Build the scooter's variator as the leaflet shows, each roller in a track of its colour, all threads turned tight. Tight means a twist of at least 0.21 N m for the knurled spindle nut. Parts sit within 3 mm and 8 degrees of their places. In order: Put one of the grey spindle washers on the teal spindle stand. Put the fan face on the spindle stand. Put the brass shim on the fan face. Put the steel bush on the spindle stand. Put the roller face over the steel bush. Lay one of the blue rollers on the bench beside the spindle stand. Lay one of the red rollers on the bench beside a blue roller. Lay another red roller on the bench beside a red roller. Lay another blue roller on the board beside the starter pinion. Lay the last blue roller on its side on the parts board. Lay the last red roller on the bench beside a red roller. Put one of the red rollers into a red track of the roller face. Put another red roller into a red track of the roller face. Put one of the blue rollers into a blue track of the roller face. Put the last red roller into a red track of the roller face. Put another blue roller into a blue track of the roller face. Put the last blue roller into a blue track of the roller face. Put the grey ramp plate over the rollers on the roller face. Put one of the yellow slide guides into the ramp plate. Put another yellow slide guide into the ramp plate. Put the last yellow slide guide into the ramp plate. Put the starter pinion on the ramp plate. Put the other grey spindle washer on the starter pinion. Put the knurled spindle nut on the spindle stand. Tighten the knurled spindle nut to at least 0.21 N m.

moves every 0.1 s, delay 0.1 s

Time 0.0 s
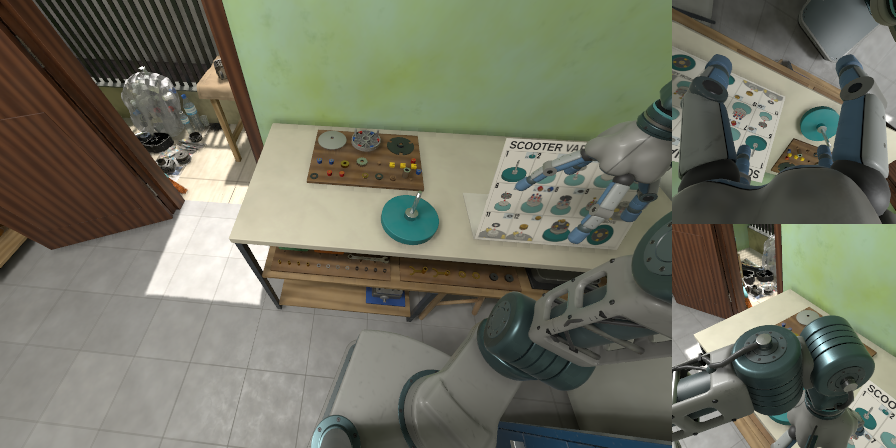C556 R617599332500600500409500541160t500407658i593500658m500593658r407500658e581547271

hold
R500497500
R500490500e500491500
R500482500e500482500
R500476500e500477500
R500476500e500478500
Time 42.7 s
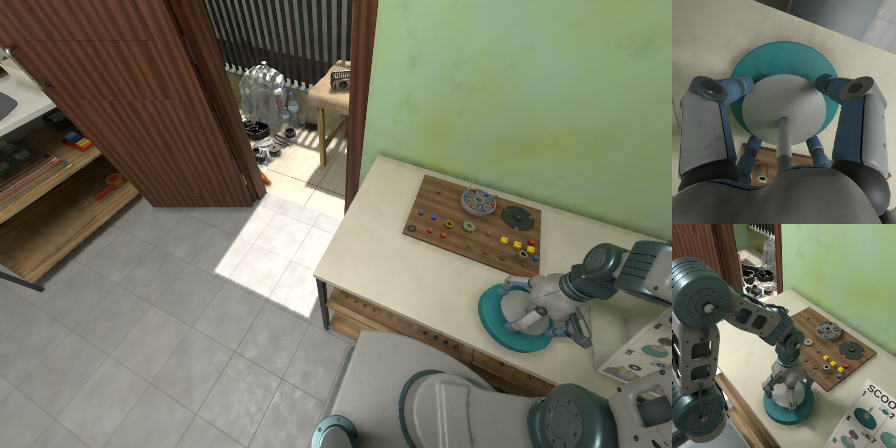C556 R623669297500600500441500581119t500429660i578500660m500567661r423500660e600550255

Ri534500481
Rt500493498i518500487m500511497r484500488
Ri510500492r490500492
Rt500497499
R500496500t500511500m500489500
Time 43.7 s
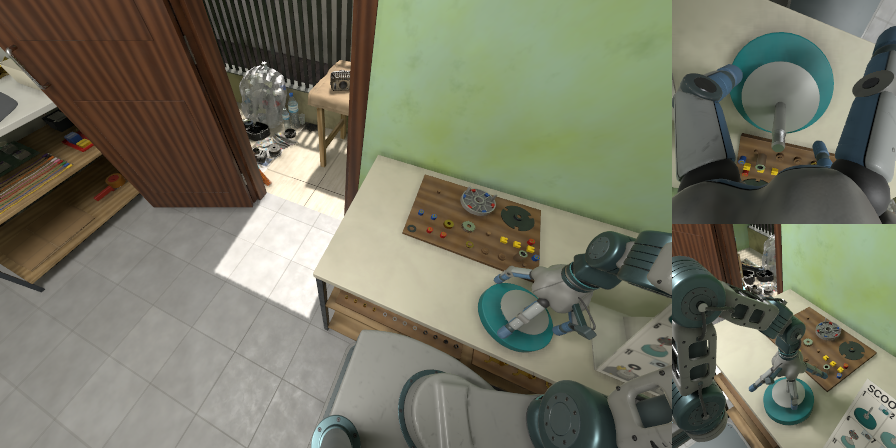C556 R620662308500600500436500577130t500426657i624500638m500575658r376500638e598550258

R483503564500489500500t500512500m500488500
R482505566500489500500t500512500m500489500
R483504564500489500500t500512500m500488500
R484504559501489500500t500512500m500488500
R487506550501491500500t500512500m500488500
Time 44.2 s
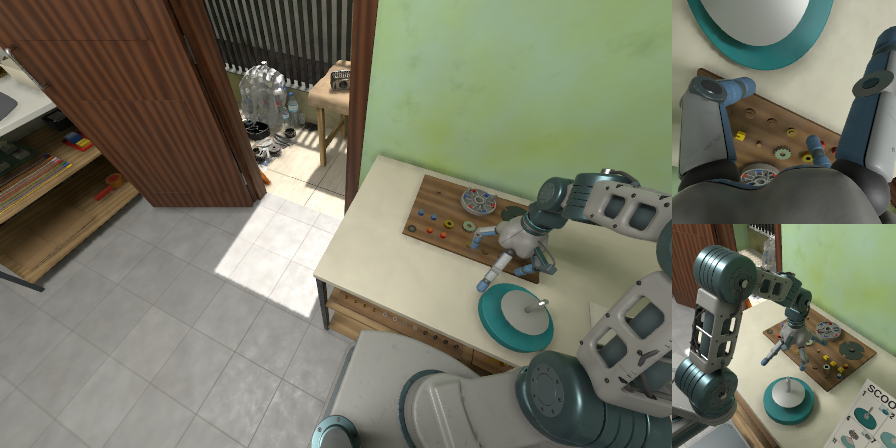C556 R612664338500600499423500564097t500443658i624500638m500559658r376500638e598556285

R490510538501493500500t500512500m500488500
R494513524501495500500t500512500m500488500
R497513510t500512500m500488500
R500509502t500512500m500487500
Rt500512500m500487500
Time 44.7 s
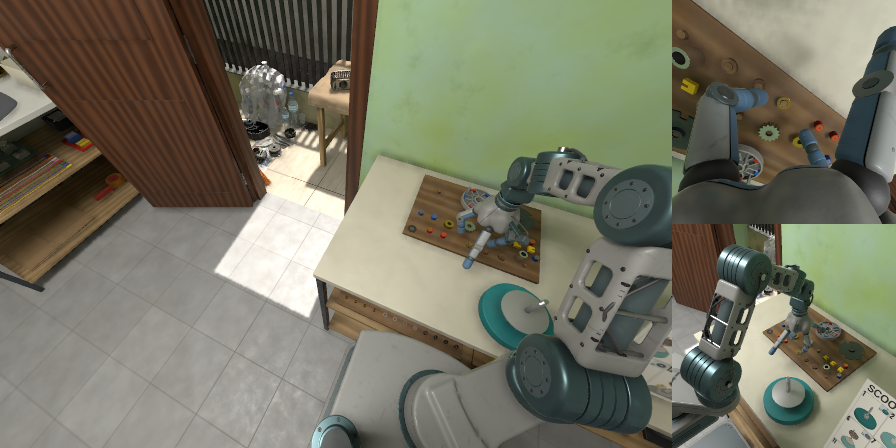C556 R608670353500600500417500556056t500465658i624500638m500540658r376500638e597561296

Rt500512500m500487500
Rt500505500m500487500
Rt500506500m500494500
Rm500494500
Rt500504499m500495498r501500501
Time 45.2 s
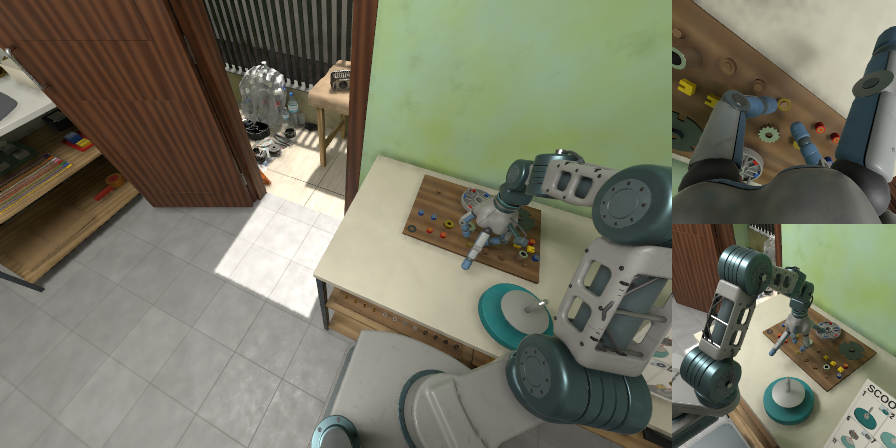C556 R608670353500600500417500556030t500476658i624500638m500525658r376500638e597561296

Rt500508496i497500503m500487494r503500503
Rt500501500i500500499m500499500r501500500
Rt500498501r499500499
Ri501500499
Rm500502501r499500499
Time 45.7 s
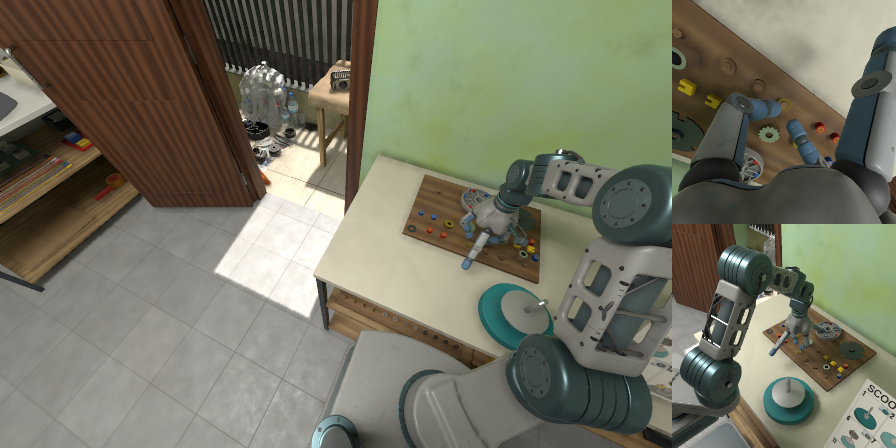C556 R608670353500600500417500556022t500479657i624500638m500520657r377500639e597561296

hold
R500501500
R500505500
R500510500
R499514500
R499516500
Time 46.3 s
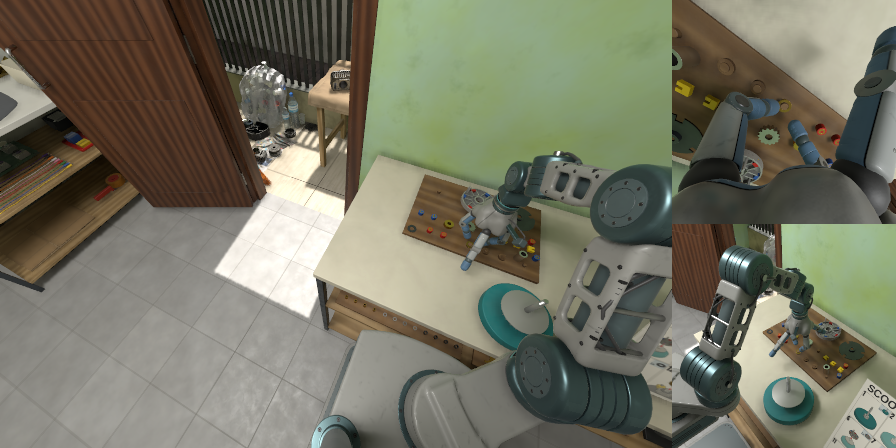C556 R608674353500600500417500556024t500478657i624500638m500521657r376500638e597563298

R500513500
R500508500
R500503500
hold
hold
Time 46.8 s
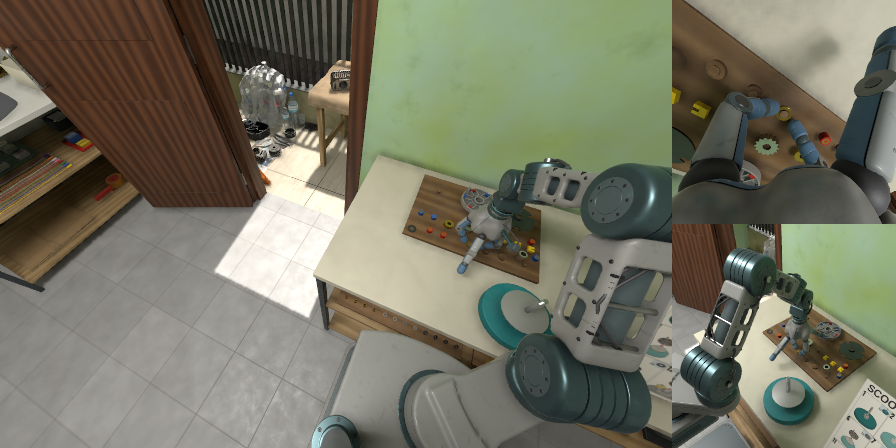C556 R608678353500600500417500556024t500478657i624500638m500521657r376500638e597564300

Rt500504500m500495500
hold
Rt500505500
Rt500505500m500495500
Rt500505500m500495500
Rt500505500m500495500
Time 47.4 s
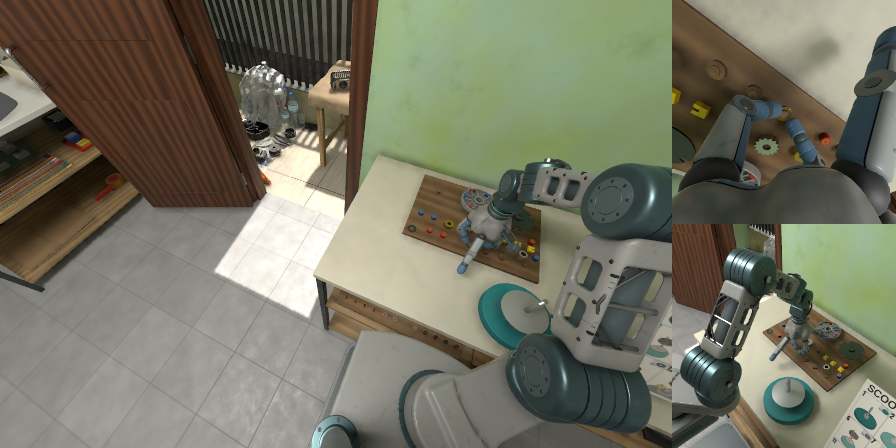C556 R608678353500600500417500556010t500486657i624500638m500514657r376500638e597564300

Rt500505500m500495500
Rt500505500m500495500
Rt500503500m500495500
Rt500503498i499500501m500496497r502500501
Ri496500504m500495496r504500504
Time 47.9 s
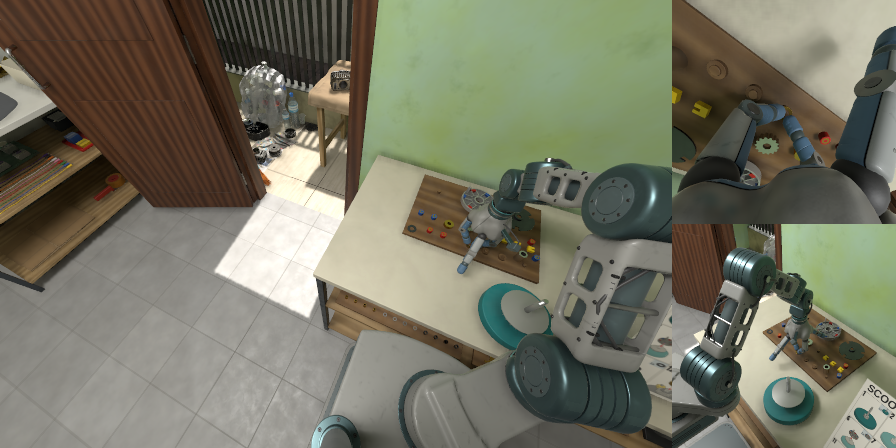C556 R608677353500600500417500556003t500489658i624500638m500511658r376500638e597564300

Ri494500505r507500506
Ri496500504r506500505
Ri496500503r505500504
Ri496500503m500495498r505500503
R500500500r505500503
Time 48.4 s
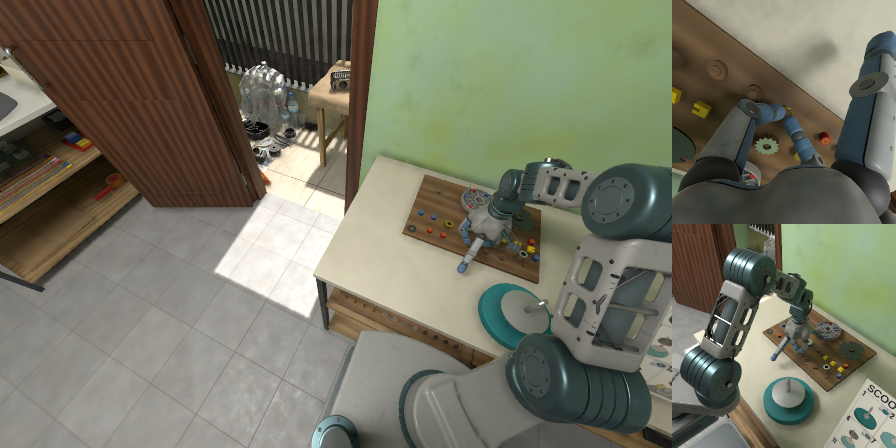C556 R608677353500600500417500556004t500489657i617500644m500512657r384500645e597564300

R500495500i496500503r504500503
R500487500
R500474500
R501464498
R503461489i498500501
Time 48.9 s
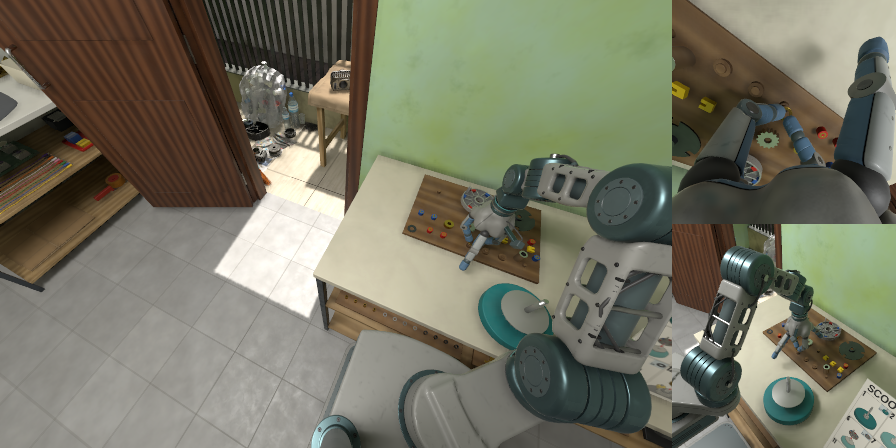C556 R608670353500600500417500556004t500489657i613500647m500512658r388500648e596560295

R506463476
R510469463
R513475454
R514479448
R515482444
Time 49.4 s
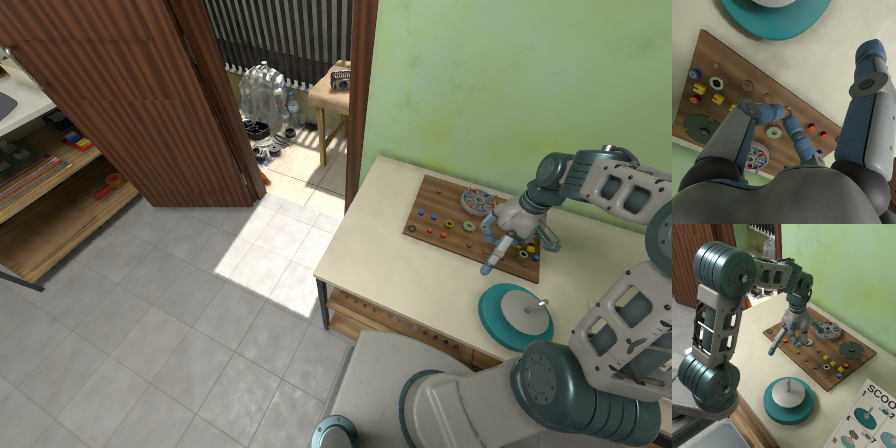C556 R612653336500600501417500556004t500489657i611500648m500512658r388500648e596551272

R515483443
R515483444
R513485448
R512487454
R510490463
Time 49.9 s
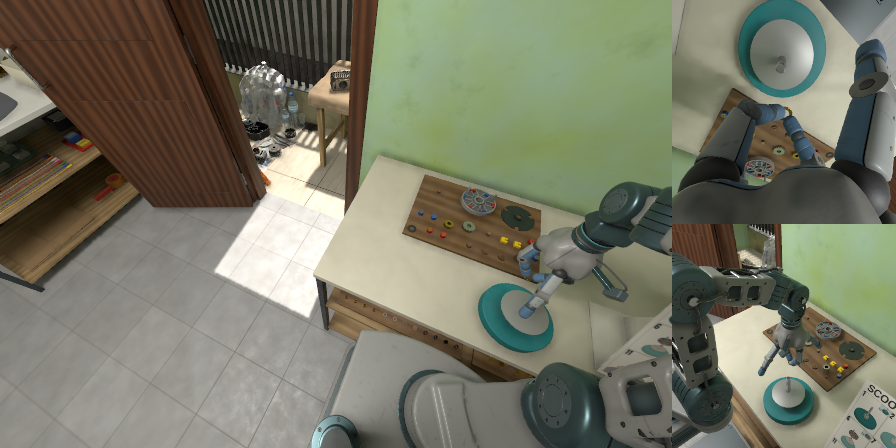C556 R620644307500600501417500556004t500489657i611500648m500512658r388500648e593547245

R508494472e497500477
R504501484
R502506494
R500506501
hold
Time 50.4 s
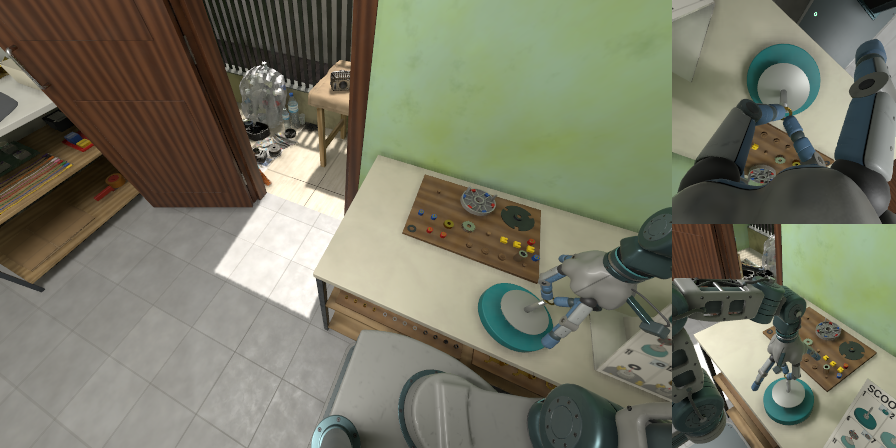C556 R623644297500600500417500556004t500489657i611500648m500512658r388500648e592547239

R500500500
hold
hold
hold
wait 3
R500503500
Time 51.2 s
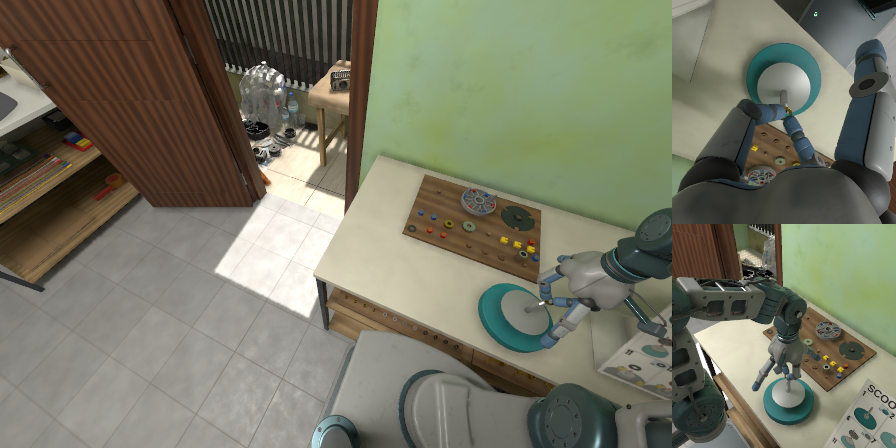C556 R623644297500600500417500556004t500489657i611500648m500512658r388500648e592547240

R500506500
R500507501
R500505501
R500503500
hold
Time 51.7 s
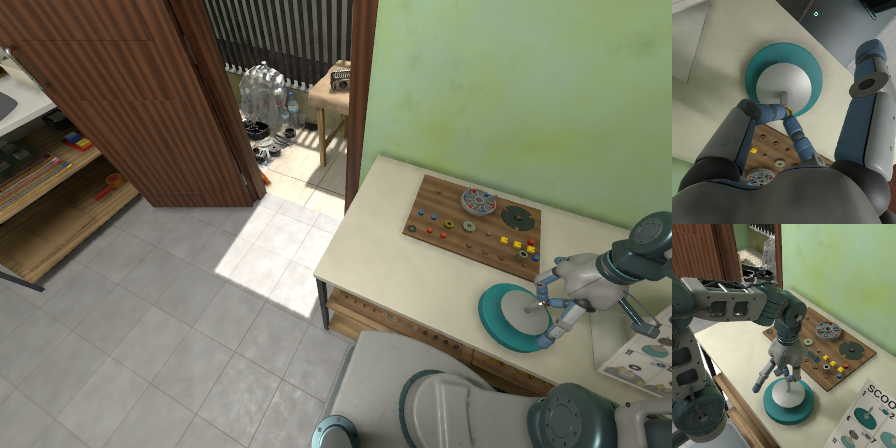C556 R623647297500600500417500556004t500489657i611500648m500512658r388500648e593547241

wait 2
Rt500502499i501500499m500496498r499500499
Rt500498499i506500496m500500498r494500496
Rt500494500i510500493m500505500r489500492
Rt500493500i511500491m500507500r489500491
hold
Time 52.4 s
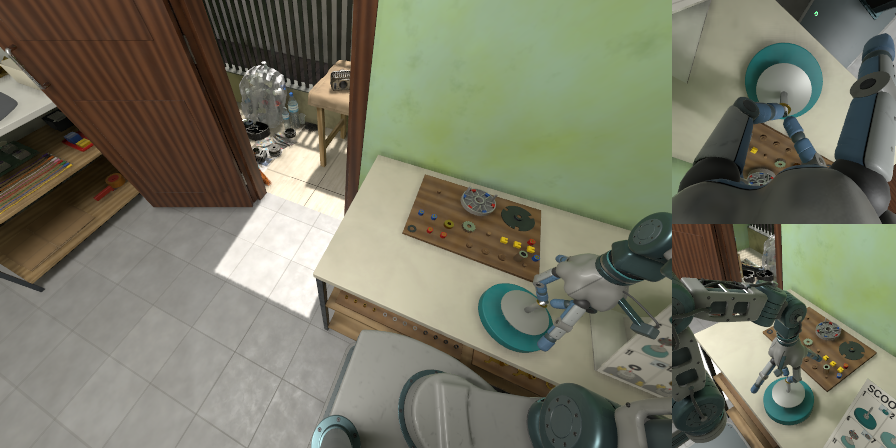C556 R623647297500600500417500556014t500483657i621500641m500516657r378500640e593547241

hold
hold
hold
Rt500495500m500505500
hold
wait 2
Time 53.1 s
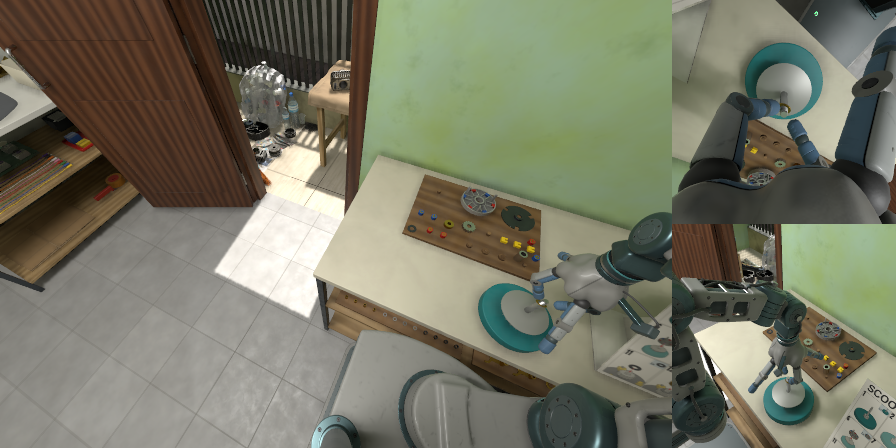C556 R623647297500600500417500556027t500477657i624500639m500523657r376500638e593547241

R500501500
R500505500
R500509500
R500511500
R500510500
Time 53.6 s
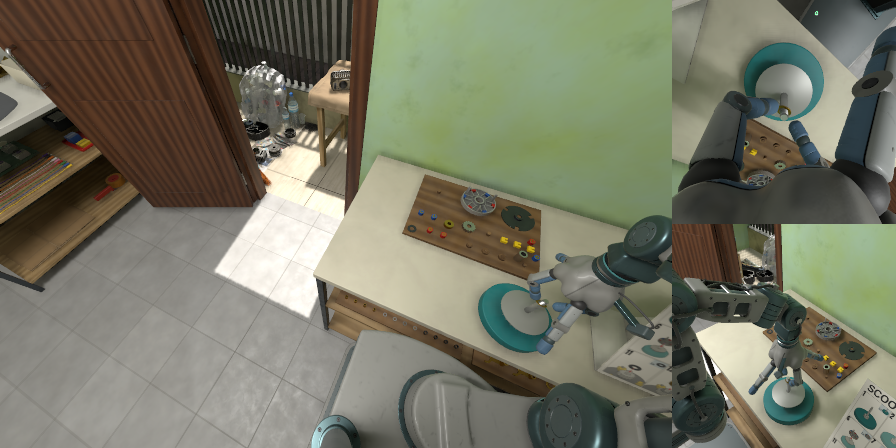C556 R623650297500600500417500556027t500477657i624500639m500523657r376500638e593547243

R500506500
R500502500
hold
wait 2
Rt500496500m500504500
hold
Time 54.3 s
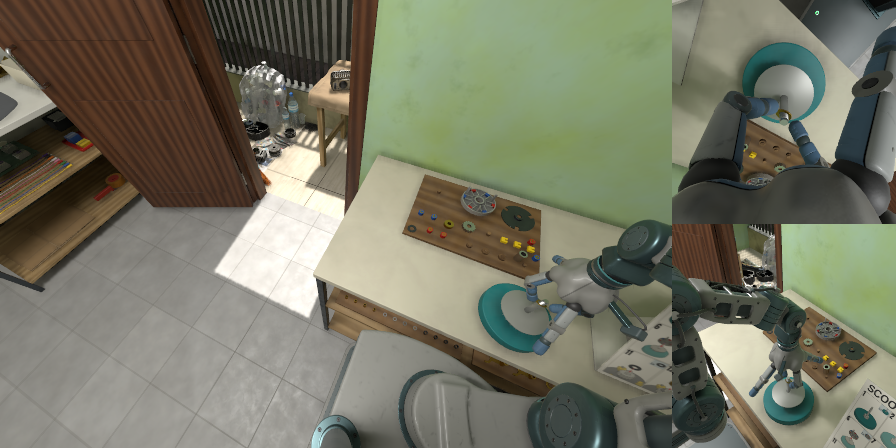C556 R623651297500600500417500556031t500475657i624500639m500525657r376500638e594548243

hold
Rm500502500
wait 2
R500502500
R500506500
R500511500
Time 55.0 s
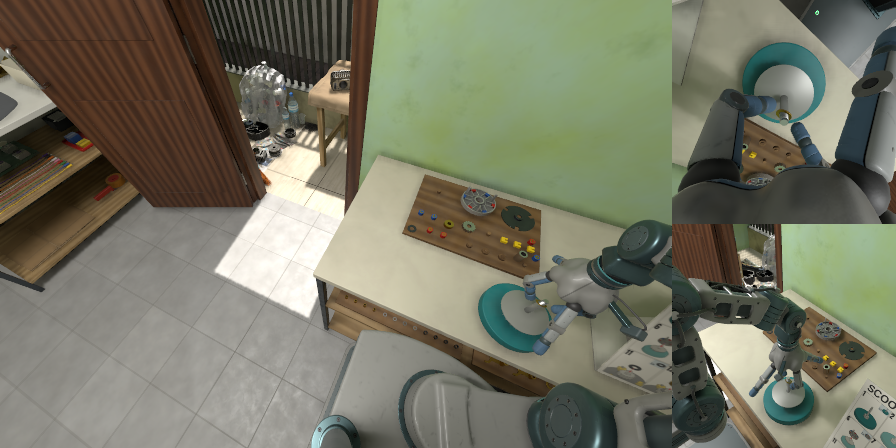C556 R623652297500600500417500556036t500473657i624500639m500527657r376500638e594548244

R500514500
R500513500
R500509500
R500505500
R500502500
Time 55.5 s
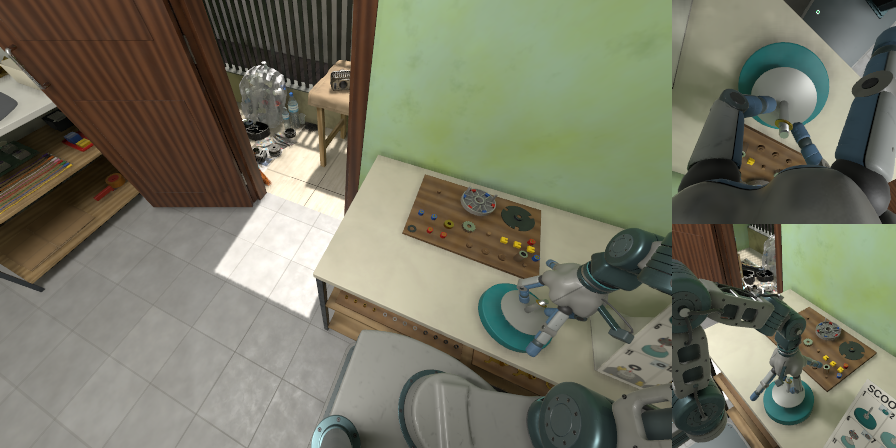C556 R623658297500600500417500556036t500473657i624500638m500527657r376500638e596548247

hold
hold
Rt500509500m500493501r501500500
Ri489500509r511500509
Ri488500510m500492500r514500511
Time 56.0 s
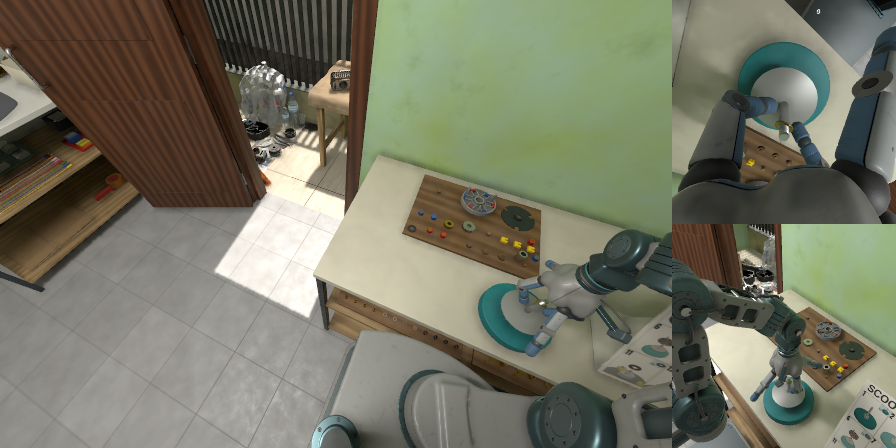C556 R623658297500600500417500556025t500479657i622500640m500523658r379500640e596548247

Ri485500512r516500511
Ri484500510r516500510
Ri483500510r517500509
Ri483500509r517500508
Ri482500508r518500507
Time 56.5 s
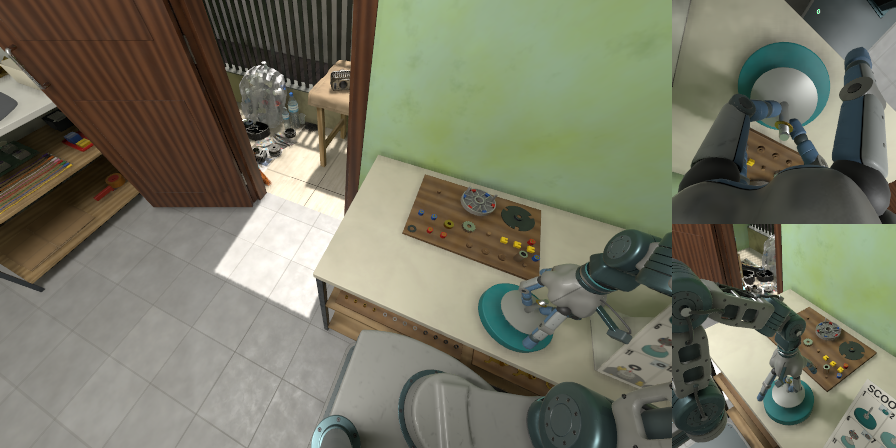C556 R623658297500600500417500556018t500482657i595500658m500518658r406500657e596548247

Ri482500507r518500506
Ri482500506r518500505
Ri481500505r518500504
Ri481500504r519500503
Ri481500503r519500502
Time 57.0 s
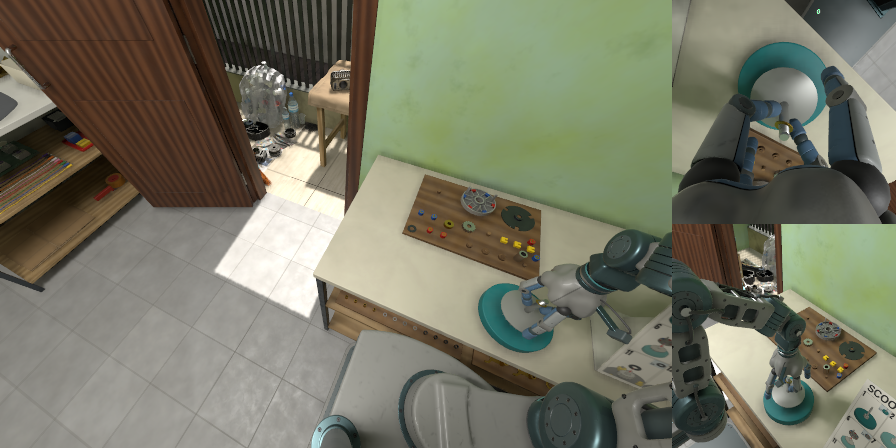C556 R623658297500600500417500556018t500482657i570500666m500518658r431500664e596548247

Ri507500497r497500498
Ri492500500r519500500
Ri481500500r519500500
Ri481500501r518500500
Ri481500499r518500498
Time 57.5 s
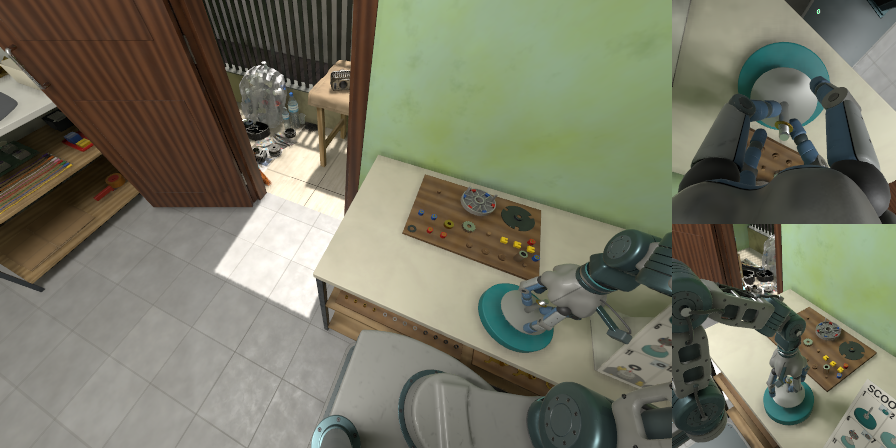C556 R623658297500600500417500556018t500482657i551500667m500518658r453500664e596548247

Ri481500498r518500497
Ri482500497r518500496
Ri486500497r518500495
Ri490500497r513500496
Ri492500497
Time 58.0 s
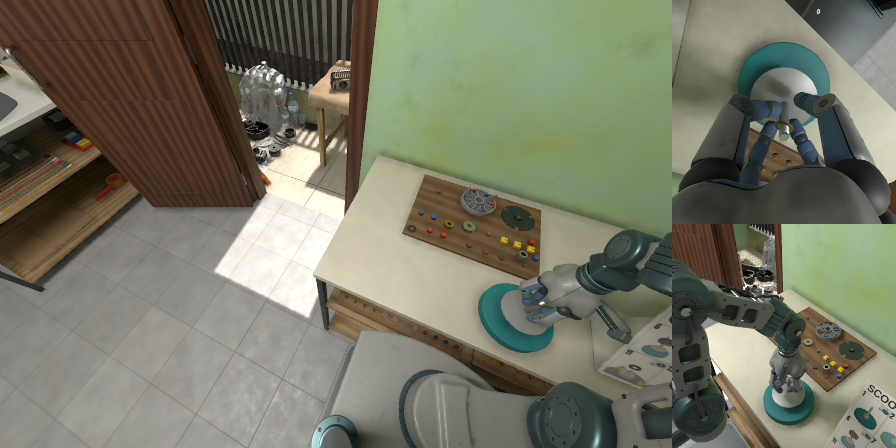C556 R623658297500600500417500556018t500482657i529500663m500518658r478500659e596548247

Ri494500497
Ri495500497
Ri495500497
Ri495500497
R500496500
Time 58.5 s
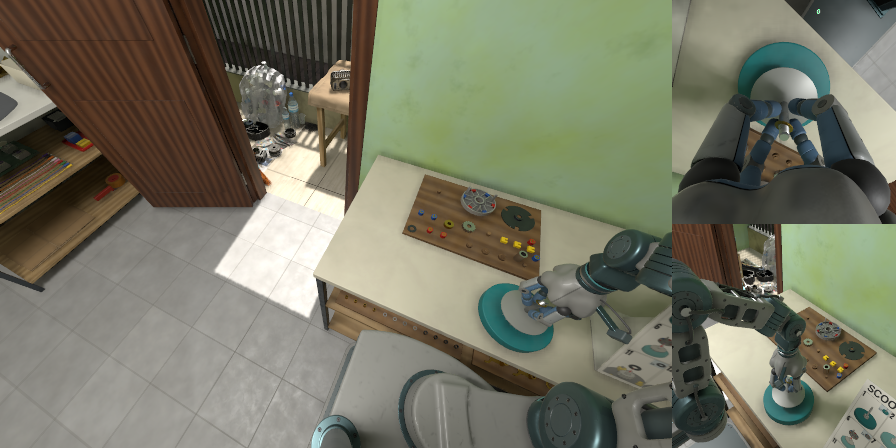C556 R623658297500600500417500556018t500482657i519500659m500518658r481500658e596548247

R500492500
R500490500
R500492500
R500499500
R500507500
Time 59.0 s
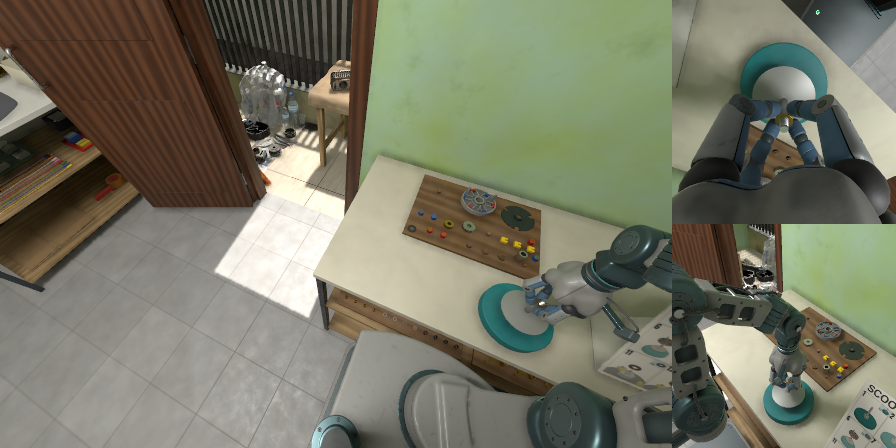C556 R623655297500600500417500556018t500482657i518500658m500518658r481500658e595548245

R500510500
R500508500
R500504500
hold
hold
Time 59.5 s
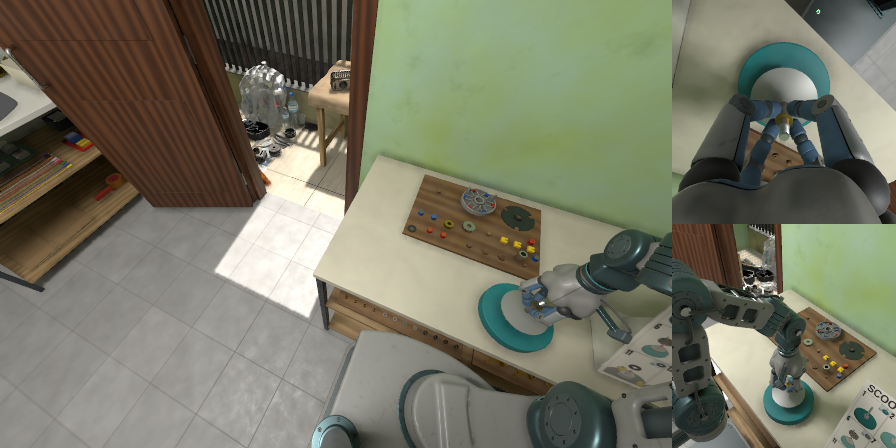C556 R623658297500600500417500556018t500482657i518500658m500518658r481500658e596548247

Rt500494500i534500507m500506500r466500507
Rt500485500i603500483m500515500r398500483
Rt500473500m500529500
Rt500469501m500534500
Rt500466501m500540500
Rt500467501i508500493m500538500r489500491
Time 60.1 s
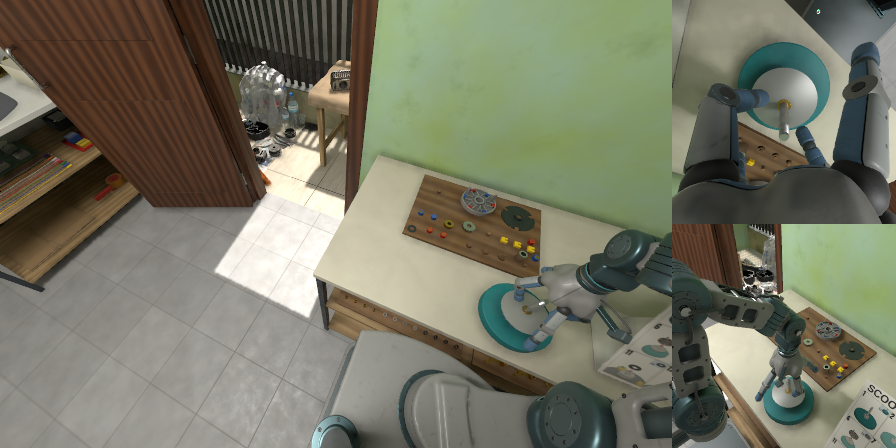C556 R623658297500600500417500556092t500445659i619500643m500555659r382500643e596548247

Rt500463499i505500495m500538499
hold
hold
Rt500495499
R500499500t500505500m500494500
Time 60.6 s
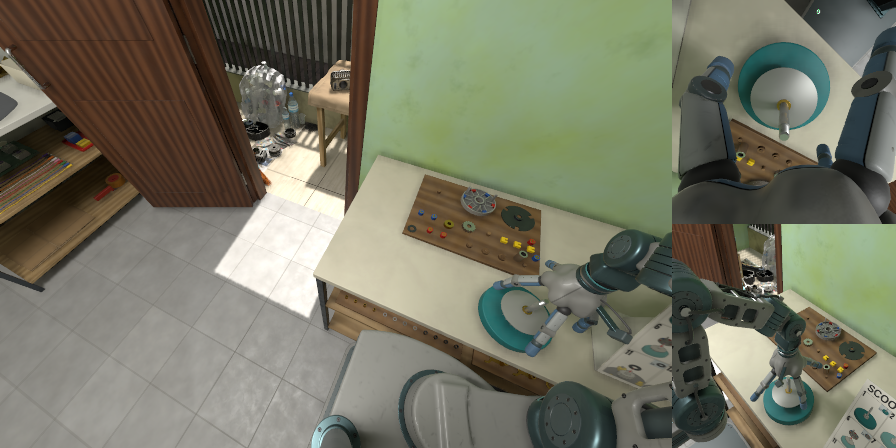C556 R623658297500600500417500556160t500408658i624500639m500593658r376500638e596548247

R500494500t500512500m500488500
R500486500m500489500
R500473500t500511499m500490499
R500463500t500511500m500489500
R500458500t500512500m500489500
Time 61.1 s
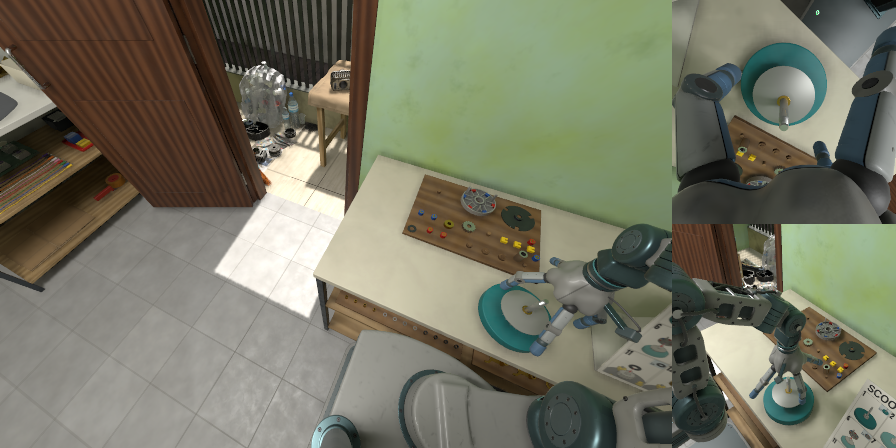C556 R623648297500600500417500556134t500425657i624500638m500577658r376500638e593547241

R500459502t500512500m500489500
R505467512499496500500t500512500m500489500
R511479525499492500500t500512500m500489500
R516502536499488500500t500512500m500489500
R519521543500485500500t500512500m500489500
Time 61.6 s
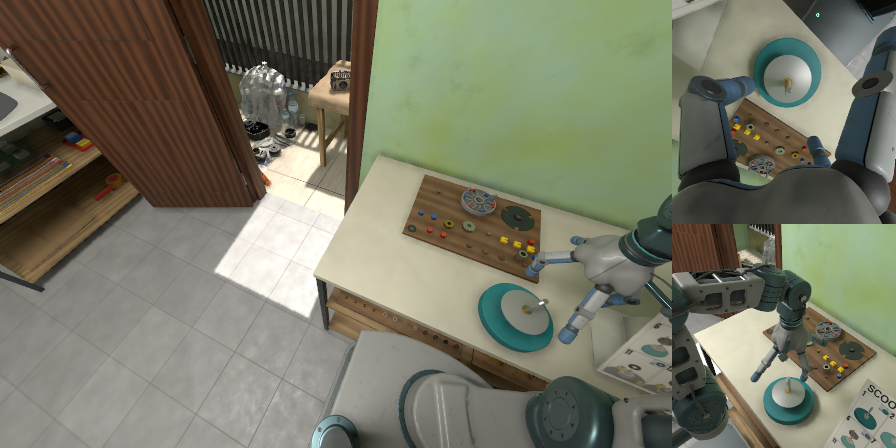C556 R626634304500600500413500549101t500442658i624500638m500562658r376500638e594547246

R520533545500485500500t500512500m500488500
R520538545501485500500t500512500m500488500
R520540545501485499500t500512500m500488500e525520550
R519539544501485499500t500512500m500487500
R517537540501486499500t500512500m500487500
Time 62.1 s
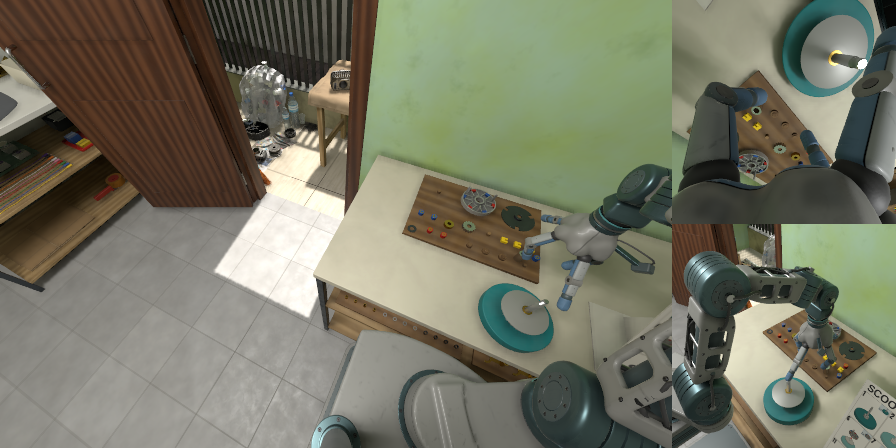C556 R636651327499600499403500524065t500461658i624500638m500545658r376500638e607556273

R515533535501488499500t500506500m500487500
R511529525501492499500t500501499m500498499
R508525516501495499500t500509497i499500501m500488496r502500502
R504519508501497499500t500502500i500500499m500495500r499500500
R501513503t500508497i499500501m500486495r502500502
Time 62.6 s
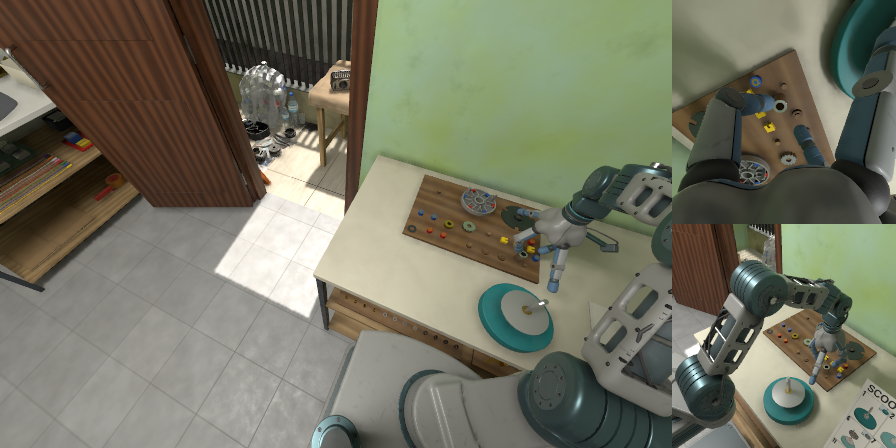C556 R642667341500600499400500508038t500473656i623500639m500530656r377500639e612565287

Rt500515493i495500504m500475488r505500505
Rt500497501i501500499m500502501r499500499
R500500500t500492504m500510505r498500498
hold
hold
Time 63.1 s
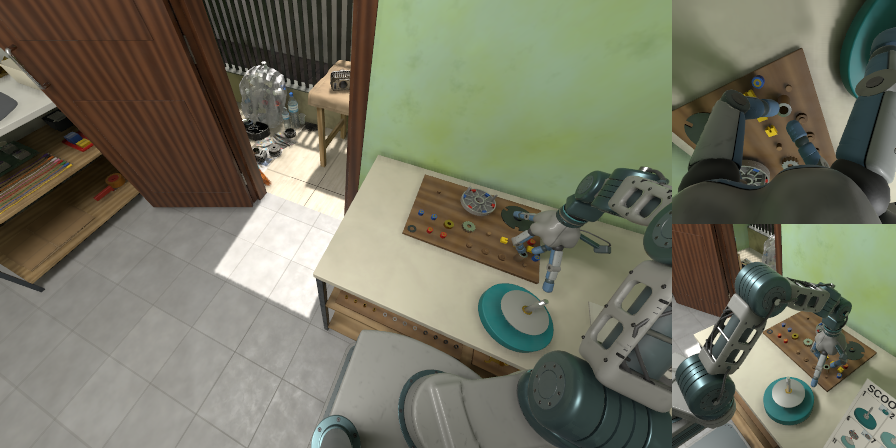C556 R642669341500600500400500507032t500473657i623500639m500524656r377500639e613565288

hold
hold
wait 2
R500505500
R500510500
R501513500
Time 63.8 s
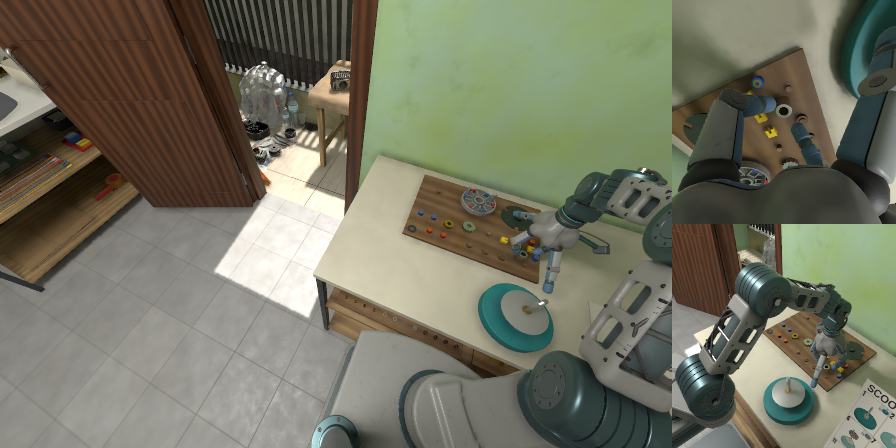C556 R642672341500600500400500507037t500472657i624500638m500528657r376500638e613566289

R501513500
R500511500
R499507500
R500503500
R500501500
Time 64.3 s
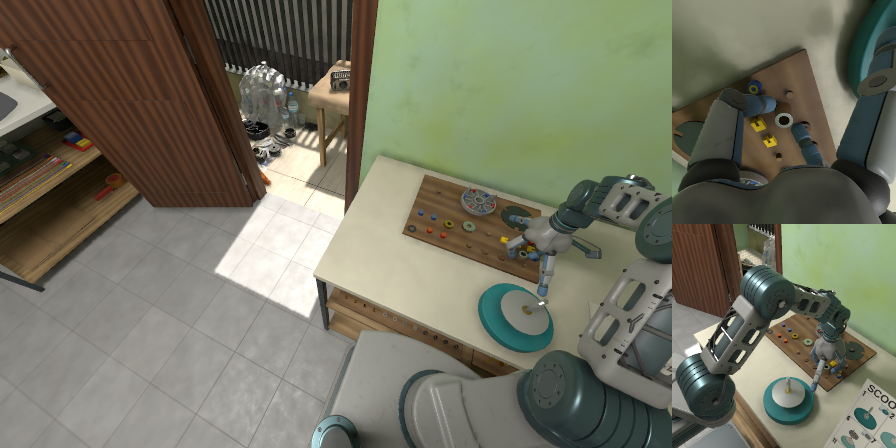C556 R642676341500600500400500507037t500472657i624500638m500528657r376500638e614568290

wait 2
Rt500505500m500495500
hold
Rt500505500
Rt500505500m500495500
Rt500505500m500495500
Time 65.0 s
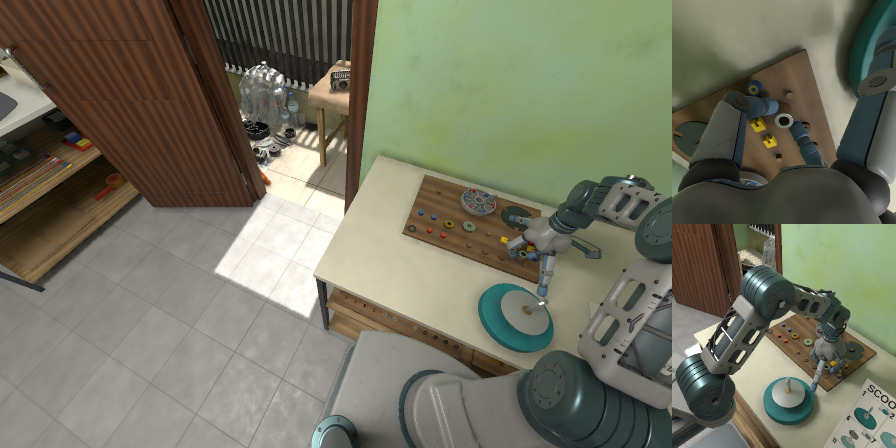C556 R642676341500600500400500507027t500477657i624500638m500523657r376500638e614568290

Rt500505500m500495500
Rt500501500m500499500
Rt500503498i498500502m500495497r501500501
Rt500506496i495500505m500490495r507500506
Rt500506497i493500506
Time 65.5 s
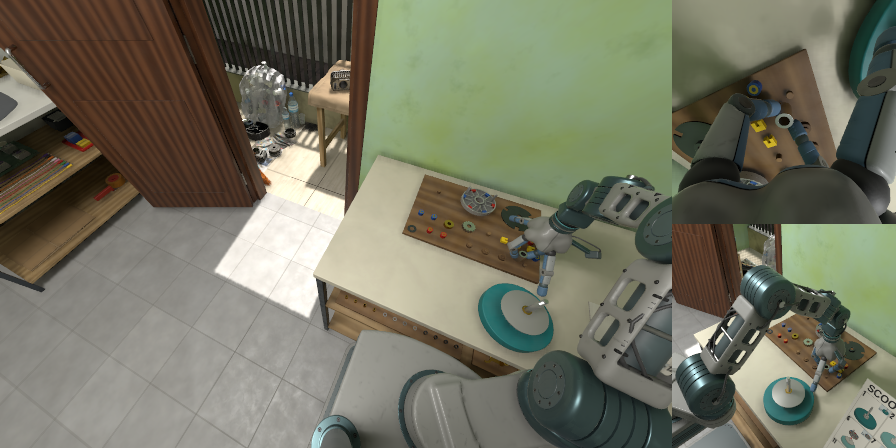C556 R642676341500600500400500507020t500481657i621500641m500520657r379500641e614568290

Ri493500506r507500505
Ri493500505r507500505
Ri493500505r507500505
Ri493500505r507500505
Ri493500505r507500505
